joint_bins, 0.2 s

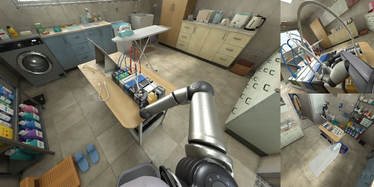R joints 102 41 38 114 -7 83 37, 581 -158 881, 91 39 -16, 40 -92 0, 3, tips 15 26 91, 16 46 92, 6 37 53, -8 36 47. Torso joints 703. Base. Head -18 48. Camera 126 -26 1374, 64 -21 -74, -31 -95 0

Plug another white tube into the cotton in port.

128 128 128 128 128 128 128 2 128 128 128 128 128 128 128 128 128 128 128 128 128 128 128 128 128 128
